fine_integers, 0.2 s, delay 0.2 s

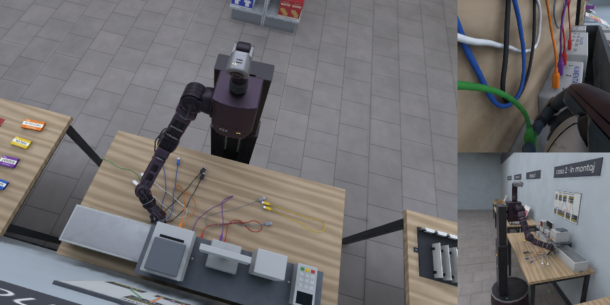R 497 -261 824, 72 -1 -69, 2 100 0, 4, tips 15 27 90, 16 49 93, 6 38 53, -8 36 47, -18 35 42. Base. Camera 682 56 2210, -43 -4 -90, -22 97 6
49727,-26073,82402,197,23372,-116,413,1534,2670,9021,1554,4915,9255,575,3770,5311,-811,3607,4652,-1844,3532,4242,0,0,0

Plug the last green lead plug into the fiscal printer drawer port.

47431,-26183,84797,416,23466,-176,2032,1422,1753,9038,1423,6165,9146,575,3770,5811,-811,3407,5152,-1844,3332,4642,0,0,0
